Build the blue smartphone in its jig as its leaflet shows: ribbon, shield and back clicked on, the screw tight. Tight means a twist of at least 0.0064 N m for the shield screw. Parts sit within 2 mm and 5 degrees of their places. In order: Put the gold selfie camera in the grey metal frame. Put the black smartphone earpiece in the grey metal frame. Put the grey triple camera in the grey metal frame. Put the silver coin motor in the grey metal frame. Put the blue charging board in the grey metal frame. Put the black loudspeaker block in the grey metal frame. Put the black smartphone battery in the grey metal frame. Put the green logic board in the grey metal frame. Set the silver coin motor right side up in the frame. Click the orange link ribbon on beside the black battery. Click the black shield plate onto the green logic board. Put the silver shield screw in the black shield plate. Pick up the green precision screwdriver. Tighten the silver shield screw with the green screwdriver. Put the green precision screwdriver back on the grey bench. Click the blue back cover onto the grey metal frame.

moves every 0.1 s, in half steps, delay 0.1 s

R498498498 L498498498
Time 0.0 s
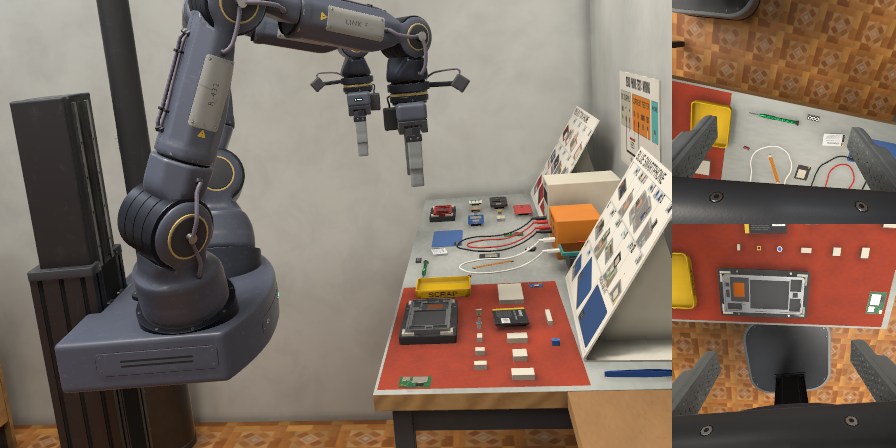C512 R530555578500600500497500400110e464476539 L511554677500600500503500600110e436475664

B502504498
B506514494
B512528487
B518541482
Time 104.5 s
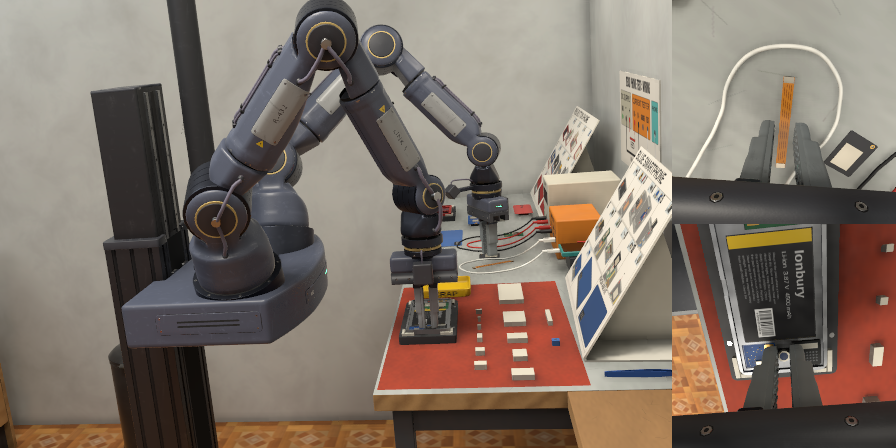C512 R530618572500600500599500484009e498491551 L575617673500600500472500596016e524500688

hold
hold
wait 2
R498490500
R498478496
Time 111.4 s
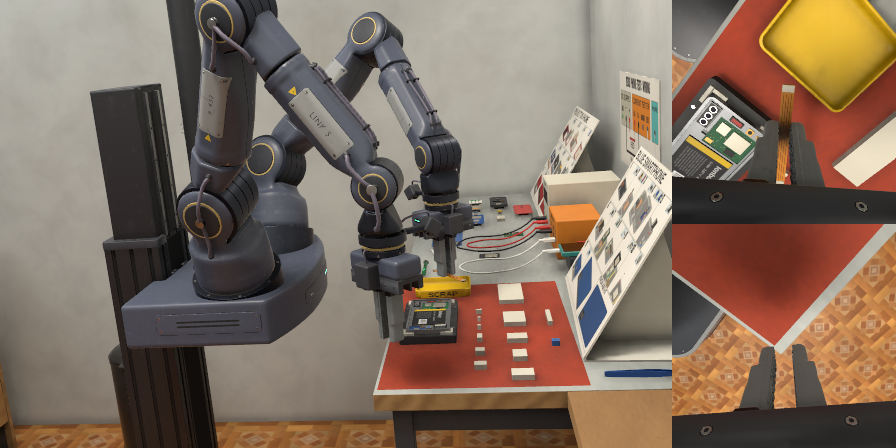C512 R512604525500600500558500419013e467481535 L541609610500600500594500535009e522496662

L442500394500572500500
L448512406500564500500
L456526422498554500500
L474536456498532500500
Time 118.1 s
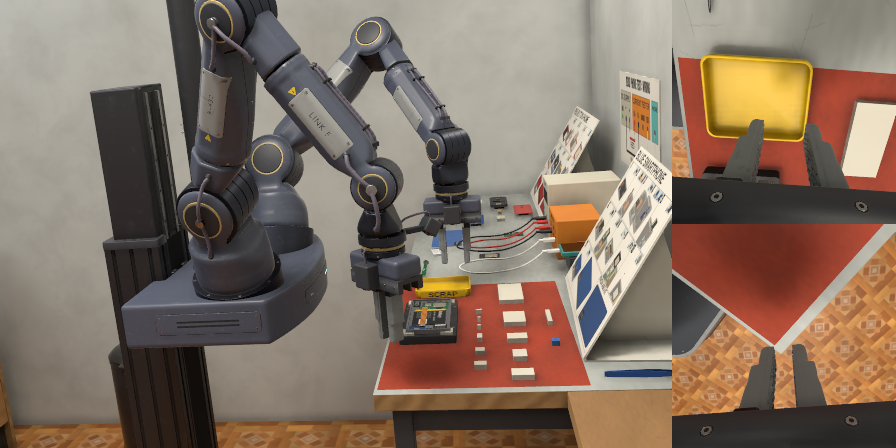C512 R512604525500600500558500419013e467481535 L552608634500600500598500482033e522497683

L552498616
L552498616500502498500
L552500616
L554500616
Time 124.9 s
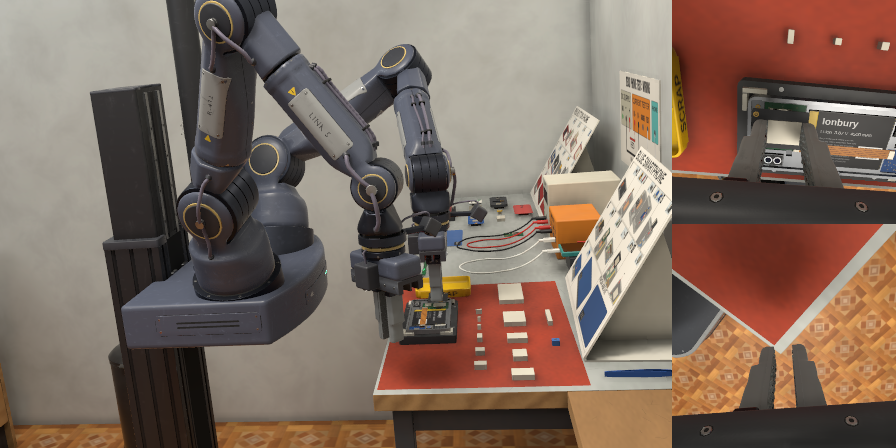C512 R512604525500600500558500419013e467481535 L537616599500600500484500401027e535513664

L500500502
hold
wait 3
L500498504
hold
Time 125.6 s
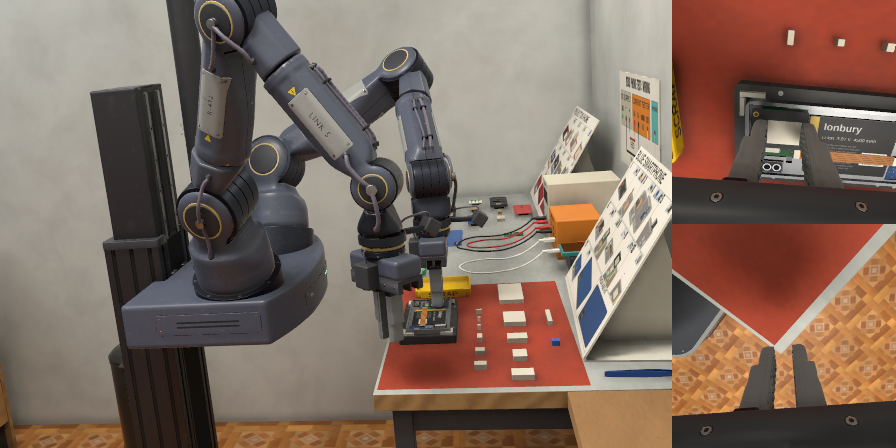C512 R512604525500600500558500419013e467481535 L537617599500600500484500401027e535514664

hold
hold
L498502502
L498506502
L498508502
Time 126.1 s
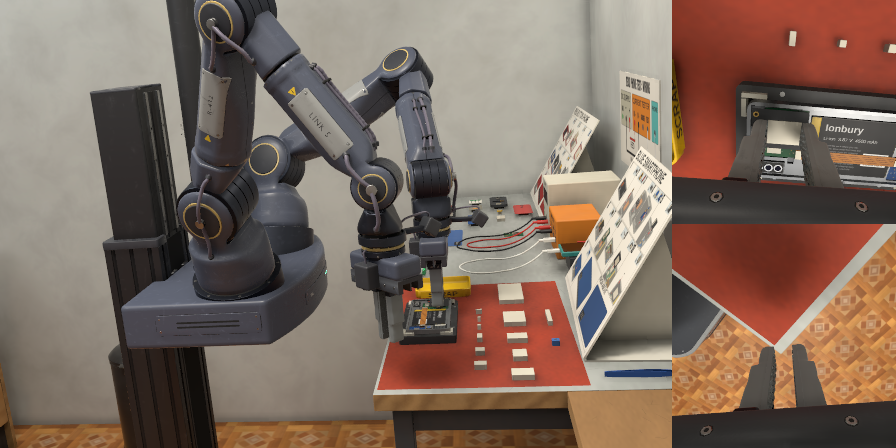C512 R512604525500600500558500419013e467481535 L537617600500600500484500401027e535514664

hold
L498504502
L500506504
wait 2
L500502504
L500500504500500500504
hold
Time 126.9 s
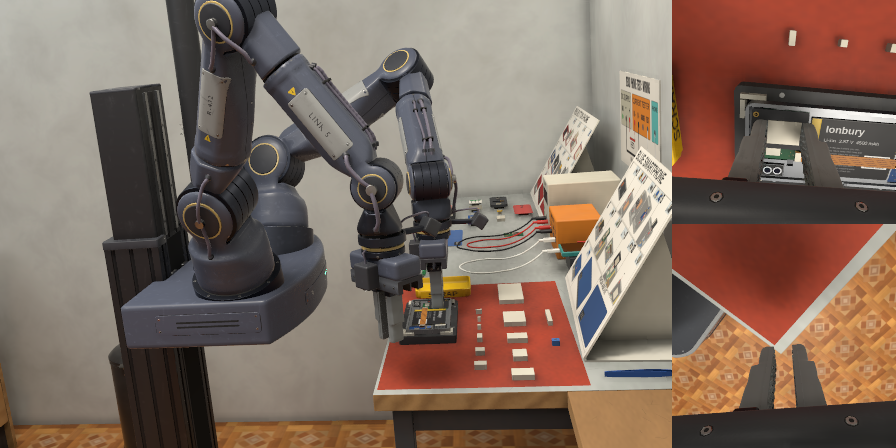C512 R512604525500600500558500419013e467481535 L537618600500600500484500401027e536514664

hold
hold
L498500502
L498500502
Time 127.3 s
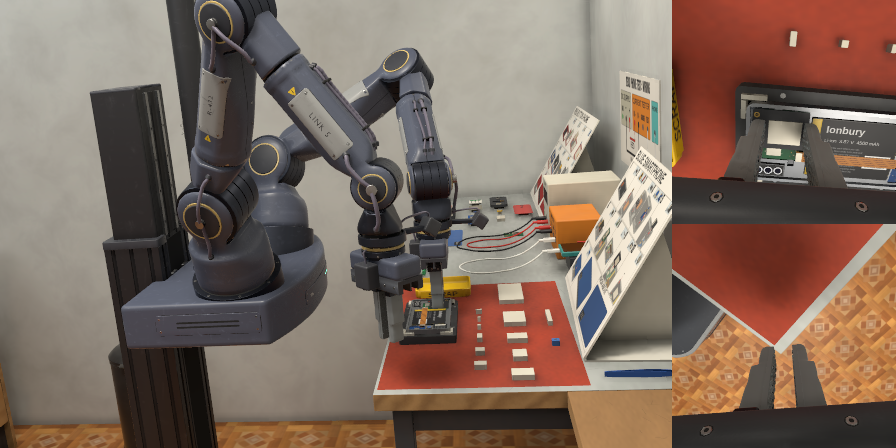C512 R512604525500600500558500419013e467481535 L538618600500600500484500401031e536514664

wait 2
R522500512500516500500 L498488502
R550502522500534500500 L498476504500500500486
R582506532500552500500 L500464512500494500500
R600508540500568500500 L500456528500484500500
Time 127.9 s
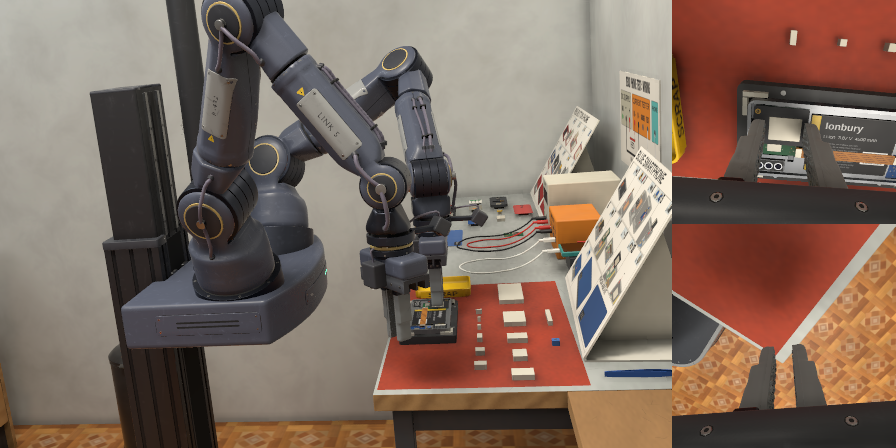C512 R519605528500600500545500410013e475483536 L537615600500600500485500401031e534512666

R612508544500574500500 L498464562500460500500
R614508546500576500500e594530550 L498476596500438500500
R618510548500580498500 L498486620500424500500
R616508548498580498500 L498488622500422500500
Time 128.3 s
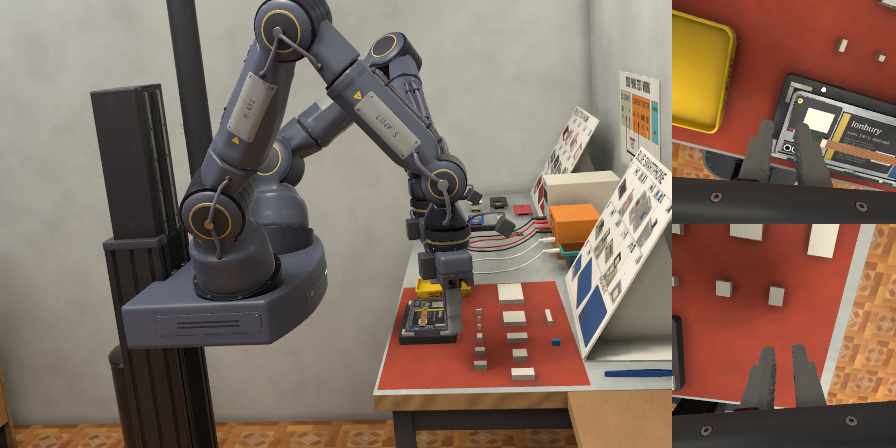C512 R539607535500600500500500400013e489488543 L538609612500600500511500401017e530504675

R618510546500580500500 L498488624500420500500
R616510546500578498500 L500488622500422500500
R610510542500574498500 L498488620500422500500e438466568
R602512540500568498500 L498488620500422500500
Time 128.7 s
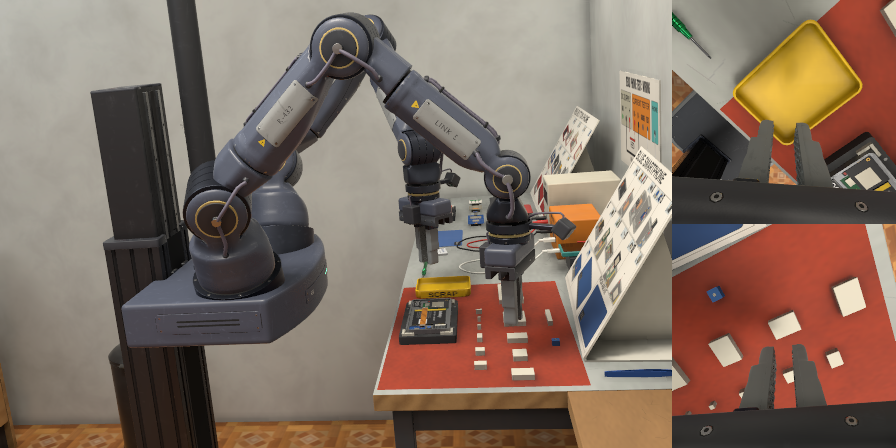C512 R564609544500600500446500416013e506498555 L538607637500600499562499422017e518494691

R572524528500548498500 L498488618502424500500
R538534514500528498500 L498490610502430500500
R514526504 L498490588500442500500
L498492562500460500500
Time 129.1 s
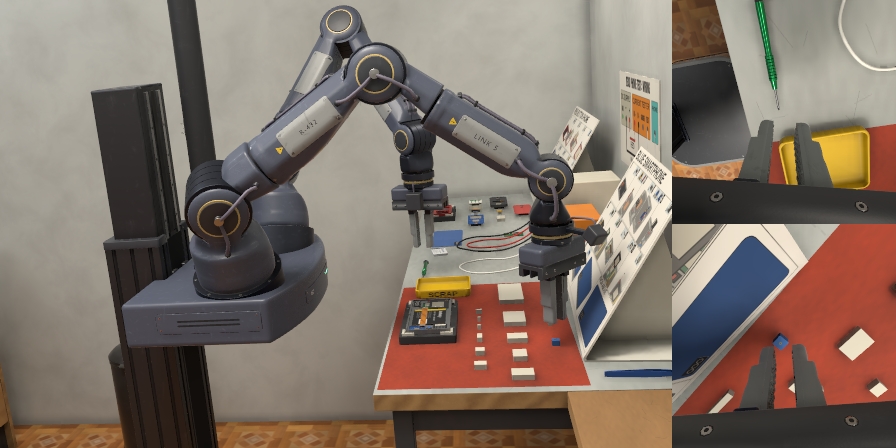C512 R580614551500600500420500440013e517509563 L538605661501600500594499465017e504488701

L498496532502478500500
R496498498500500500500 L498498510
hold
hold
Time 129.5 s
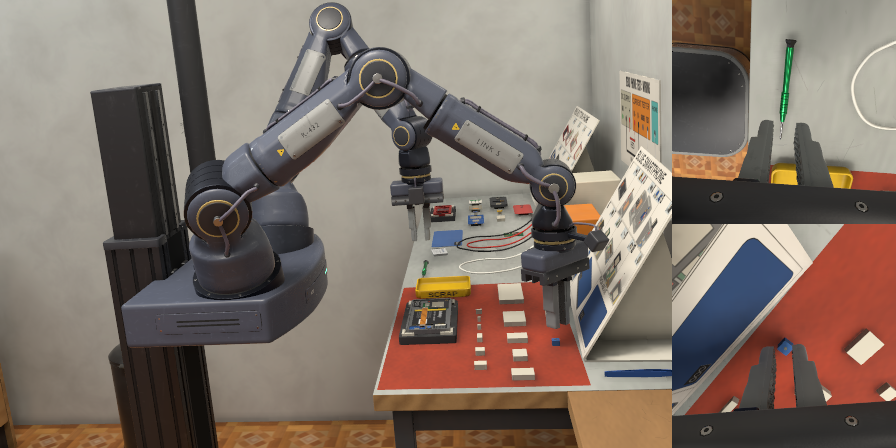C512 R580615551500600500419500442013e517510563 L538604669501600500599499484017e499486704

hold
hold
L498500498
R498498498 L498500496
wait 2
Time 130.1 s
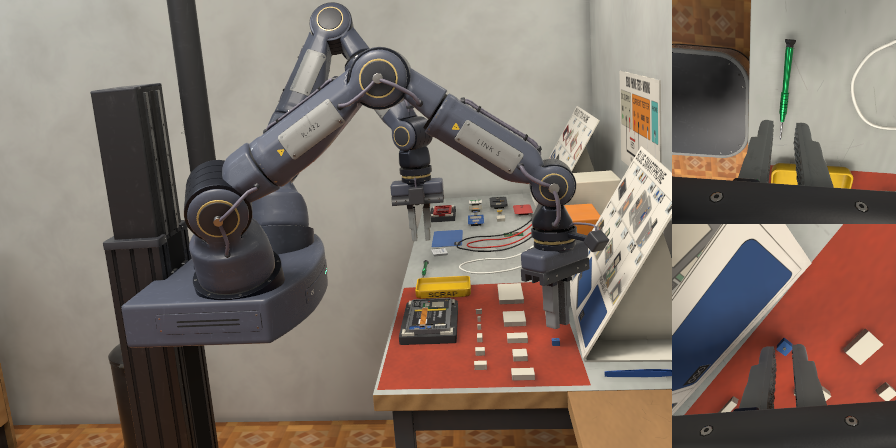C512 R580615551500600500419500442013e517510563 L538604669501600500599499484017e500486703

hold
R498510500
R498520498
R498526498
R498524498
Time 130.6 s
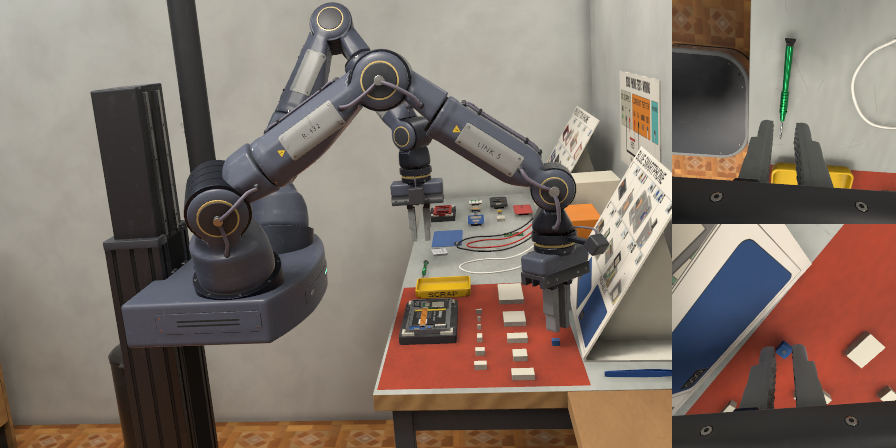C512 R580618550500600500419500442013e519512563 L538604669501600500599500484017e500486703

R498518500
R498512500
hold
R498502500
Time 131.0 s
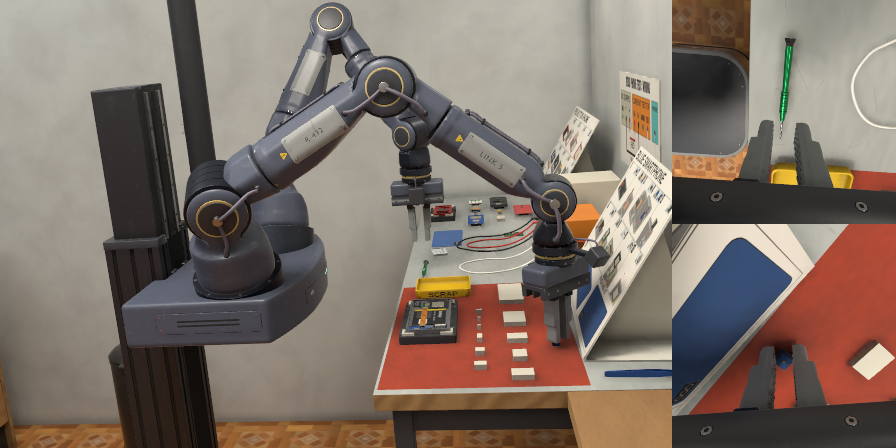C512 R580621550500600500419500442013e519514562 L538604669501600500599500484017e500486703

hold
hold
R498498500
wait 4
R498498500500500500493
hold
hold
hold
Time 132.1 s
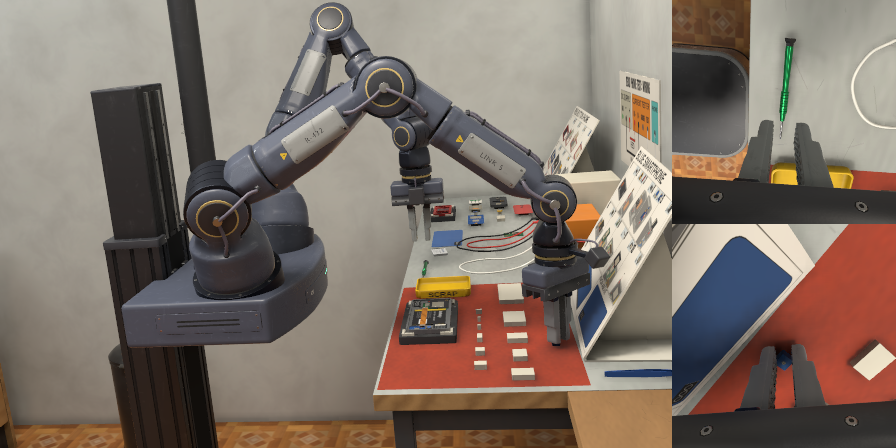C512 R580621550500600500419500442005e519514562 L538604669501600500599500484017e500486703

hold
R498500500500500500497
hold
R498504500500500500506
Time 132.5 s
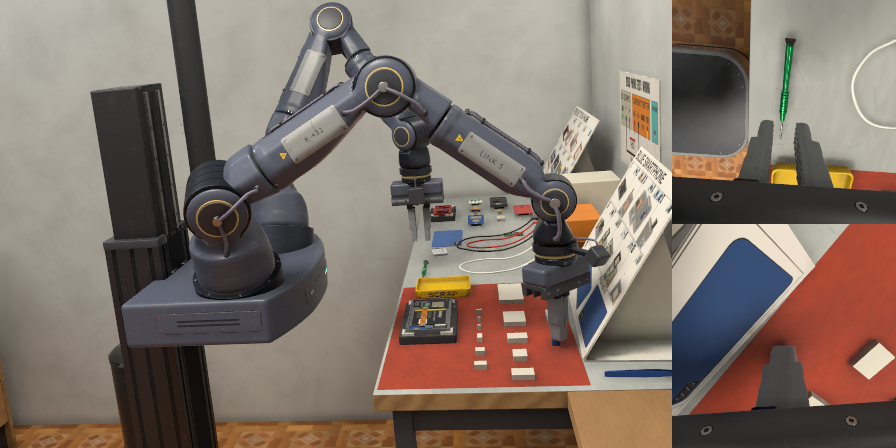C512 R580621550500600500419500442000e519513562 L538604669501600500599499484017e500486703

hold
hold
hold
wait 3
R498498500
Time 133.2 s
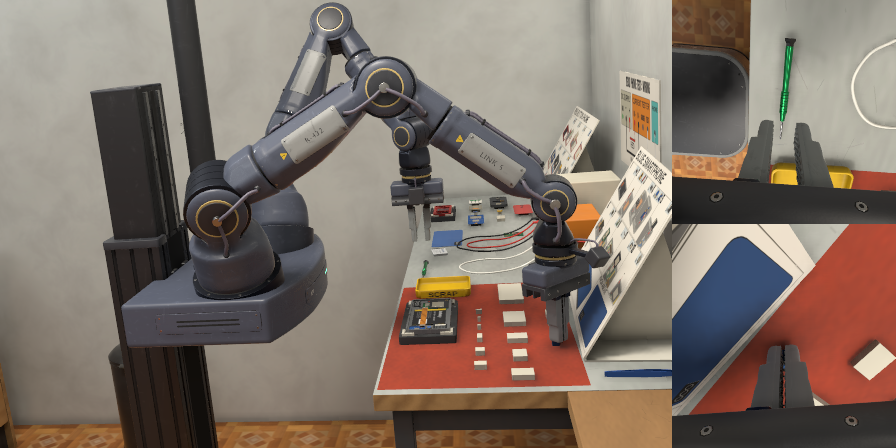C512 R580621550500600500419500442002e519514562 L538604669501600500599500484017e500486703

R498496500
R498490500
R498482498
R498482498
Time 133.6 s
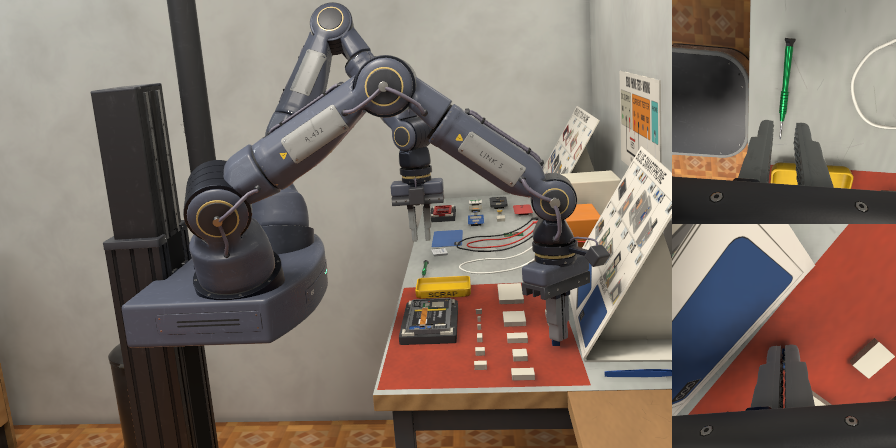C512 R580619550500600500419500442002e519513563 L538604669501600500599500484017e500486703

R498488500
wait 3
R498500498500500500511
hold
hold
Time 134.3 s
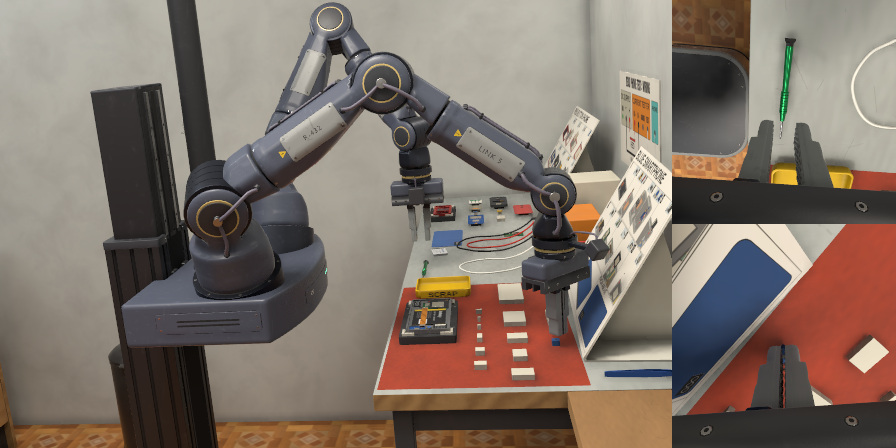C512 R580618550500600500419500442002e518512563 L538604669501600500599500484017e500486703

hold
hold
hold
R498502502
R500512502
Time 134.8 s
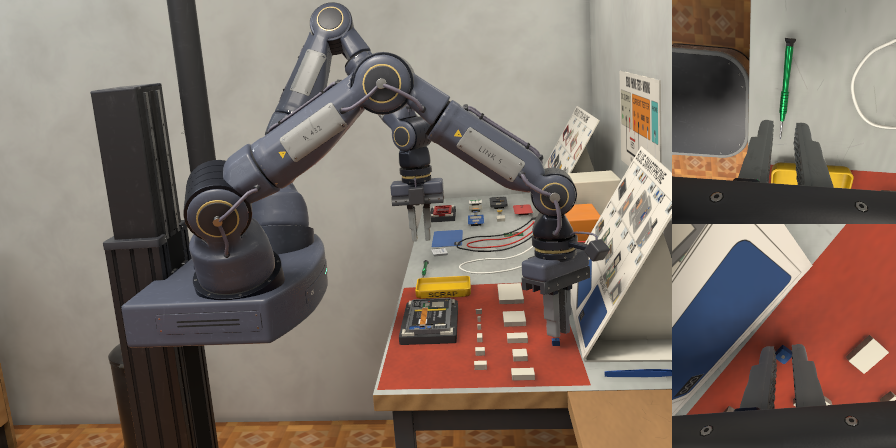C512 R580619550500600500419500442013e519512563 L538604669501600500599500484017e500486703

R500516502
R498512500
hold
hold
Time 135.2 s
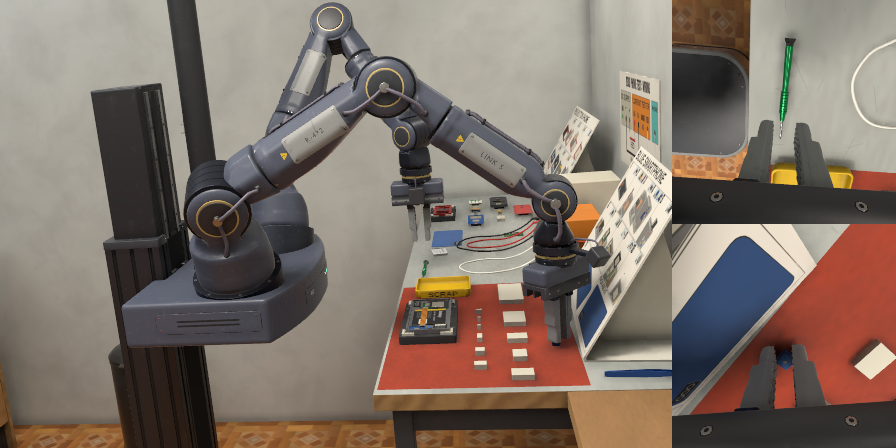C512 R580621551500600500419500442013e519514563 L538604669501600500599500484017e500486703

R498500500
hold
hold
hold
R498498500500500500493
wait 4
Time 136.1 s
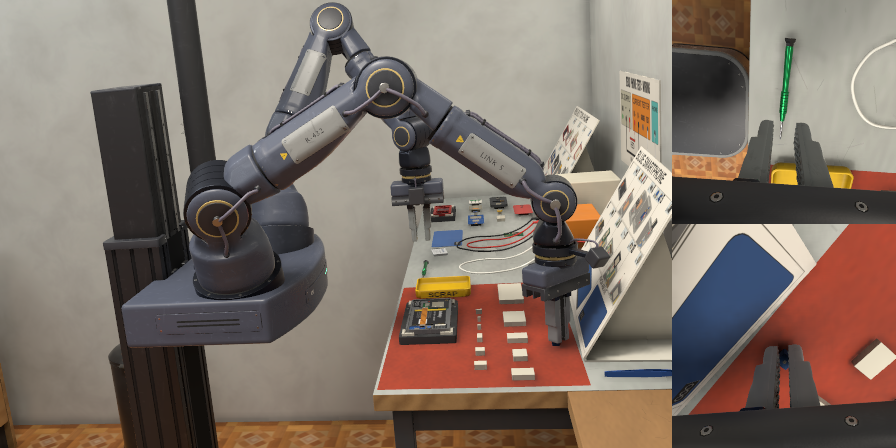C512 R580621551500600500419500442002e520514563 L538604669501600500599500484017e500486703

hold
hold
hold
hold
R498494498
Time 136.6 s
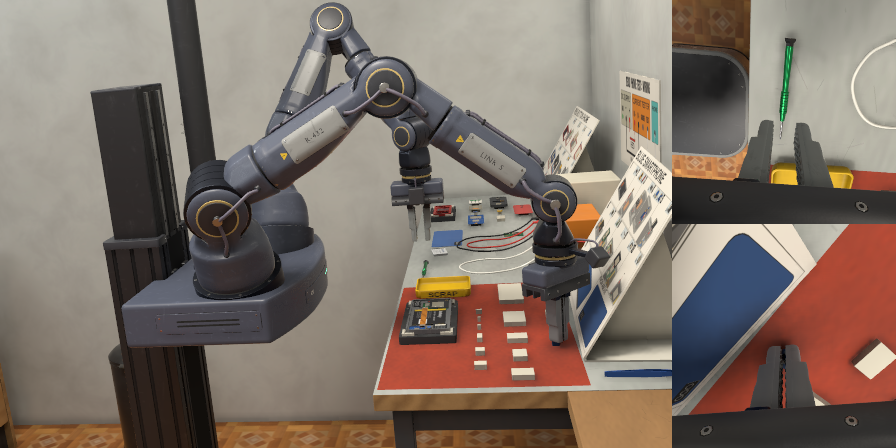C512 R580621551500600500419500442003e520514563 L538604669501600500599500484017e500486703

R498488498
R498482500
R498484500
hold
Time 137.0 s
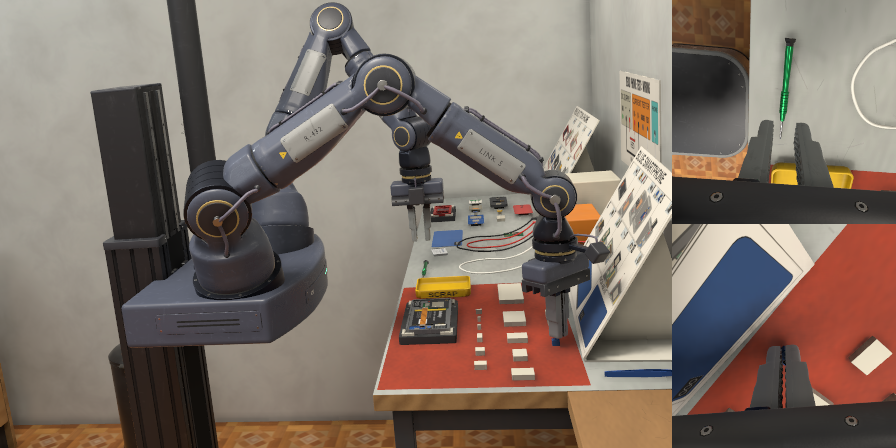C512 R580619551500600500419500442003e519513563 L538604669501600500599500484017e500486703

hold
hold
R496474504
R490452514
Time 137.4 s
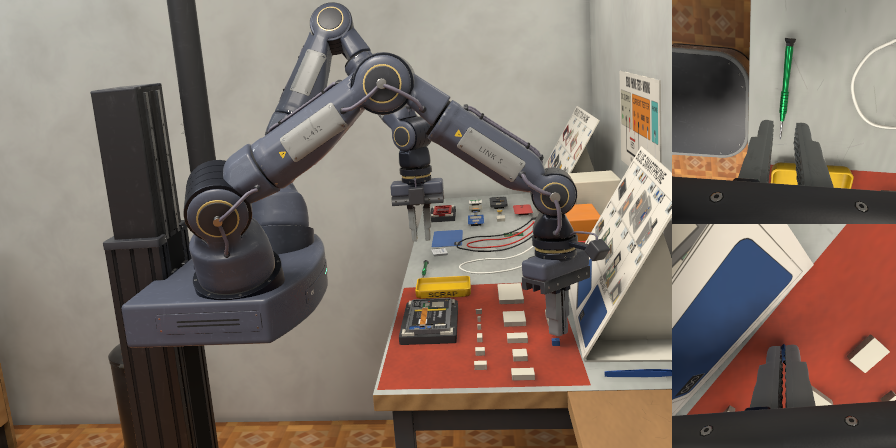C512 R580618551500600500419500442003e519512563 L538604669501600500599500484017e500486703

R468454544502500500500
R444474576504500502500
R430490596506500504500 L498498500
R426496600506500506500
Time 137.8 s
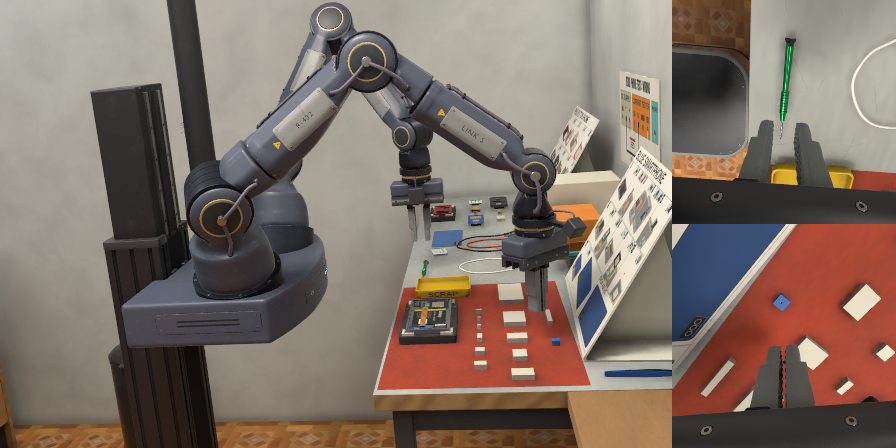C512 R572611562499600501419500442003e513503567 L538604669501600500599500484017e500486703

R424498602506500506500
R424498604506500504500
R426498602506500504500
R428500600506500504500
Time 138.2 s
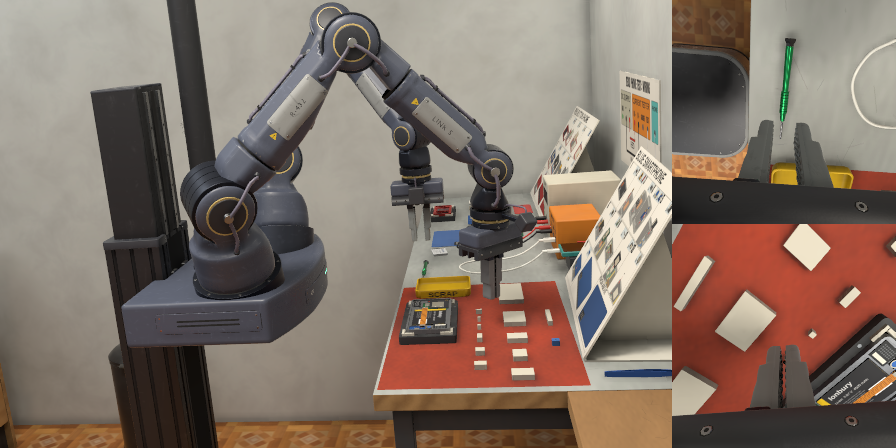C512 R555610586496600506419500442003e505494577 L538604669501600500599500484017e500486703

R430502594506500504500
R438508582506500504500
R458520556
R478530528
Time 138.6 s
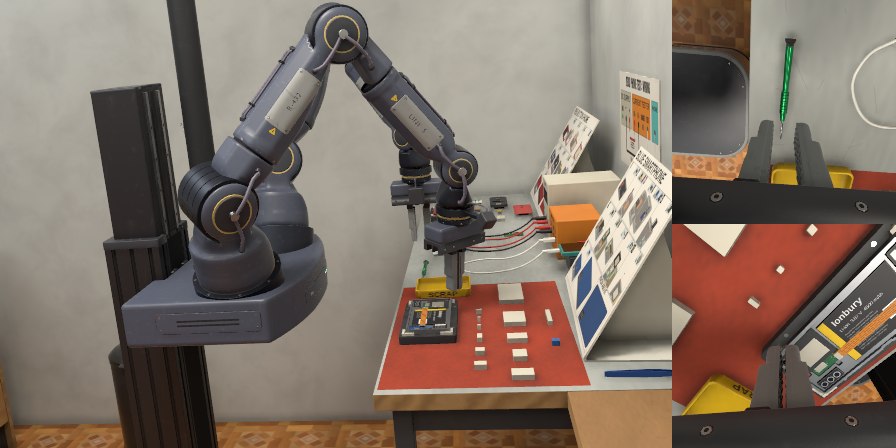C512 R543613603493599509419500442003e501492585 L538604669501600500599500484017e500486703

R494522506
hold
hold
hold
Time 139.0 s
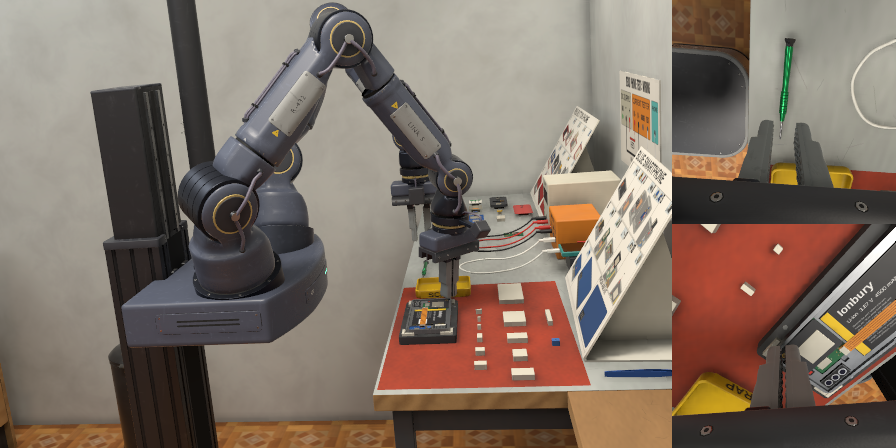C512 R543616604493599510419500442003e503493586 L538604669501600500599500484017e500486703

R498502500
R498506500
R498508498
R498506498
hold
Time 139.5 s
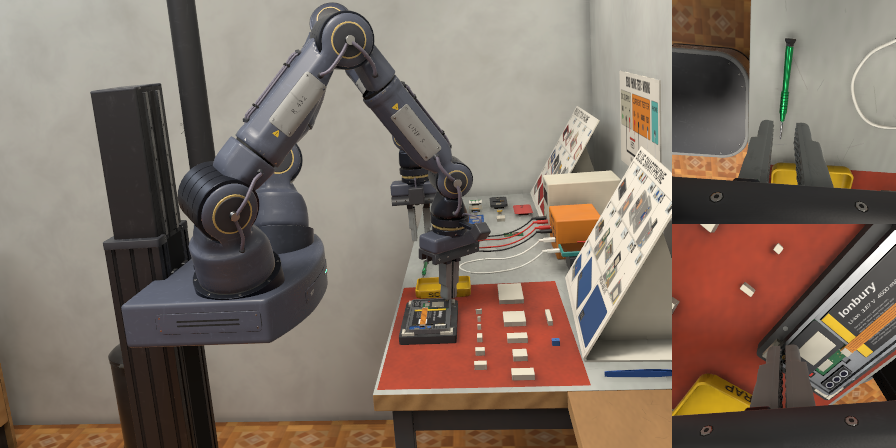C512 R543617604493599510419500442003e504494586 L538604669501600500599500484017e500486703

R498502500
hold
R498502498
R500502498
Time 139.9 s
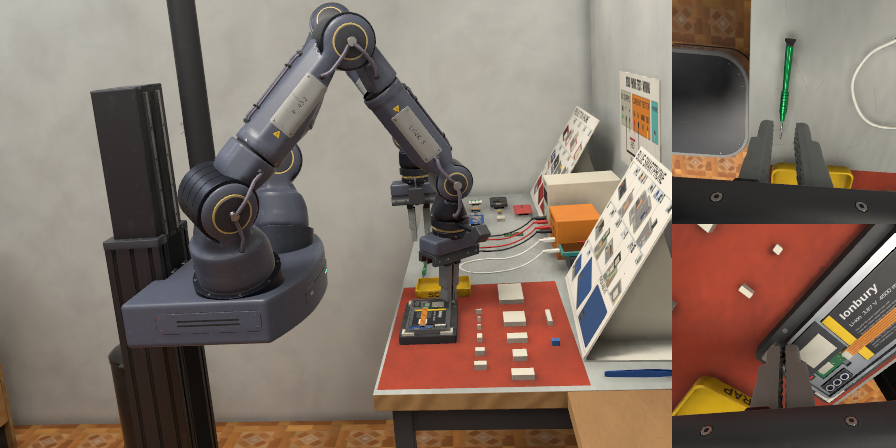C512 R543618604493599510419500442003e504495586 L538604669501600500599500484017e500486703

R498504498
hold
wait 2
R496504502500498502500
R494504502500496502500
